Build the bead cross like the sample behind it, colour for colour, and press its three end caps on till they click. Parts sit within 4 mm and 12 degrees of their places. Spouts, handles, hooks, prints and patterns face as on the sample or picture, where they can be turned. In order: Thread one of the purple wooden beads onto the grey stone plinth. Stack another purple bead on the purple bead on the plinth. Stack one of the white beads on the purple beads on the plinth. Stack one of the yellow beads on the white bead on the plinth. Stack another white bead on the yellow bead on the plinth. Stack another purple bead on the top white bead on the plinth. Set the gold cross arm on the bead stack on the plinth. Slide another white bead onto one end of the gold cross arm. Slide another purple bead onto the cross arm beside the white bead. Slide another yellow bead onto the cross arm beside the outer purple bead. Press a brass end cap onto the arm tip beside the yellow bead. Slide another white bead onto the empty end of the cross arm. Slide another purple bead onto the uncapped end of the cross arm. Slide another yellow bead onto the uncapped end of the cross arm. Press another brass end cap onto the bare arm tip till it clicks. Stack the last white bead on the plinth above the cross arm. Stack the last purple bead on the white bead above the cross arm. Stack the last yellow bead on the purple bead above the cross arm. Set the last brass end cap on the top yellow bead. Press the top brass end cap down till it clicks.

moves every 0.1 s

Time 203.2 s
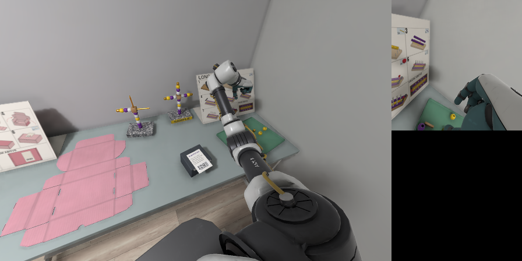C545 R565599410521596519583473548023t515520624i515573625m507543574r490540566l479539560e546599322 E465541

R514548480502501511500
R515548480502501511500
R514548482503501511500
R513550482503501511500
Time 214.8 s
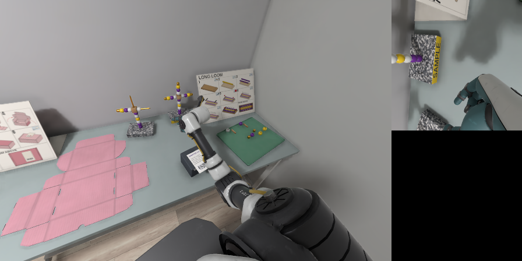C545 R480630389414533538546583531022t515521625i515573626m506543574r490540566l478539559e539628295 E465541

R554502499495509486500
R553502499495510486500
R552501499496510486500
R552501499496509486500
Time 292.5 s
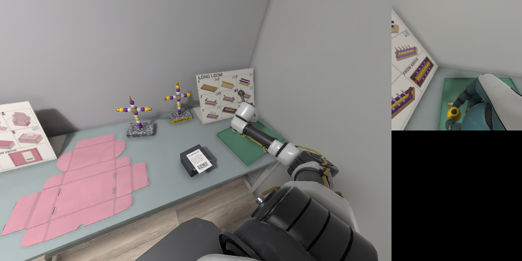C545 R574629406483581556595500530010t515529624i515564625m507544566r490542559l478541554e593596297 E465541

R447481498500485500500m500500498r500501498l500501498
R447482498500485500500t501509498m500500497
R447483498500486500500t501507498i501493498r500501498
R448483498500486500500t501505499i501495499m499500500r500500499
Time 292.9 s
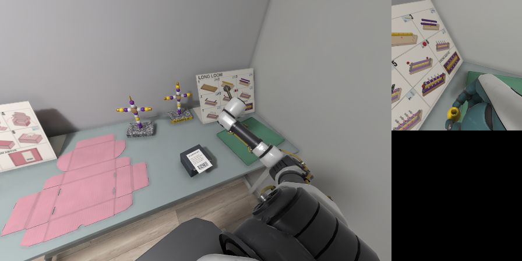C545 R554623405472581552588500547010t515529624i515563625m507544563r490543557l478541552e583606299 E465541

R447483499500486501500t500503499i500497499m499500502r500500501l501500501
R448484499501486501500t500502499i500498499m500500503r500499503l501499502
R447484498501486500500m500499504r500499504l501499503
R447484498500486500500t500502500m500499504l500499503
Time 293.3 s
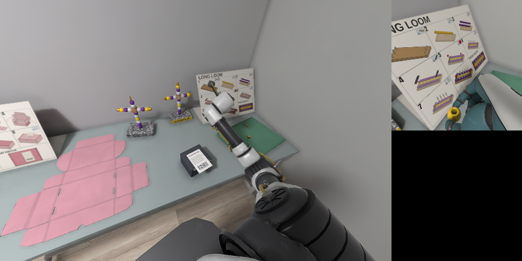C545 R531617405462581545576500565010t515528624i515564625m507544566r490542559l479541554e564616303 E465541

R447484498500485500500t501505499i501494499r500499502
R448485498500485500500t501510498i502490497m500501500l501500500
R447484498501486500500t501513497i502487497m500501498r500501498l501501498
R447484498501486500500t501511497i502489497m500500497r500501497
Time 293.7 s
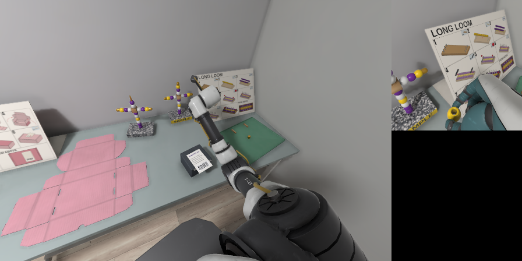C545 R505610404452581534558500581009t516530624i516563625m506544567r490542560l479541554e543619307 E465541

R448485497500486500500t501509498i501490498m500500497l500500498
R448485497500486501500t501506499i501493498m500500497r500501497l500500498
R447485498500486501500t500504499i500495498m500501498
R447485498500486500500t500503500i500496499m500501500r499500500
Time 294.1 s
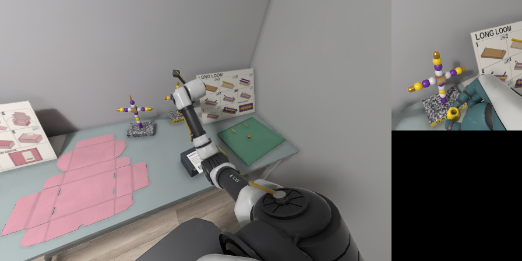C545 R482604403446581523540500592010t515529624i515563625m507544564r490543557l478541552e523616309 E465541

R447484498501486500500t500502499i500498499m500500503r500499502l500500502
R447484498501486500500m500499504r500499503l500499503
R447485498500486500500i500498500m500499504r500499503
R447485498500486501500t500503499i500497499m500500503r500499503l501499502
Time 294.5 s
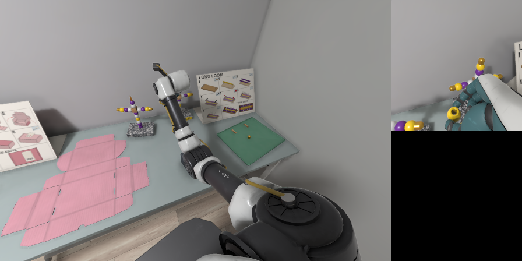C545 R458598402442581511519500598010t515529624i515564625m507543568r490541560l478540555e507608310 E465541

R447484498500486501500t501508499i501492498
R447484498500486500500t501511498i502488497m500501499r500501499l501501499
R448484498501487500500t501512497i502488497m500500497r500501497l500501498
R451485497501487501500t501510497i502490497
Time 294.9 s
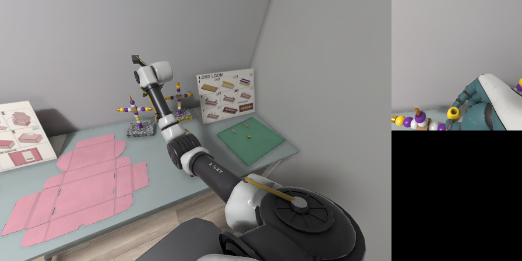C545 R436592401441581499499500600009t515530624i515563625m507544567r490542559l479541554e494595312 E465541

R461487497500490501500t501507498i501493498m500500497r500501497l500501498
R474490498500493500500t500504499i500495498l500501498
R486494499t500503499i500496499m500501499r500500499l500500499
R495496499i500496499m500500501r500500501l500499501
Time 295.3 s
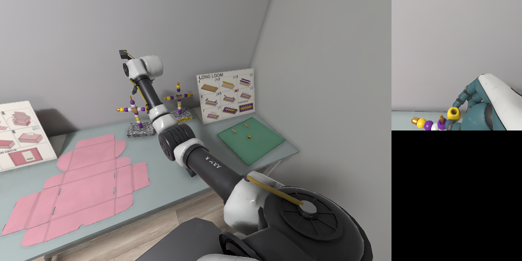C545 R426589401442581494490500599010t515529624i515564625m507544564r490542557l478541552e489585313 E465541

Rt501505499i501495499m500500502
Rt501508498i501492498m500500501
Ri501491498m500501499r500500499l501501499
R493500498m500501498
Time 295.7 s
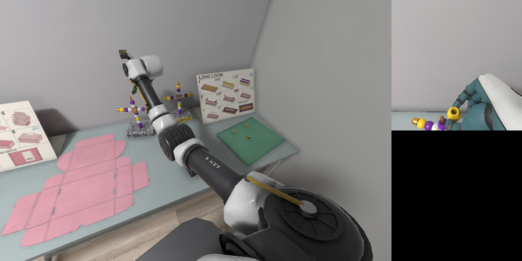C545 R426589401441581494490500599010t516529624i515563625m507544565r490542558l478541553e489584313 E465541

R486502497i501492498r500501498
R483504496t501506499i501494498
R486506497t501505499i501495498
R491507498t500504500m500499501r500499501
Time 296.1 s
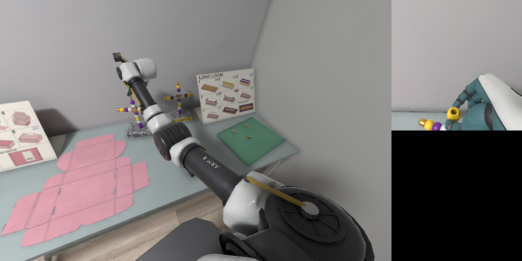C545 R419592400441581494490500599010t516529624i515563625m507545564r490543557l479541552e486582312 E465541

R497508498t500506499m500499502l500499501
R500511498t500509498i501492498m500500501
R500511498t501510497m500500499r499500499l500500499
R500512498m500501498r499501499l500501499
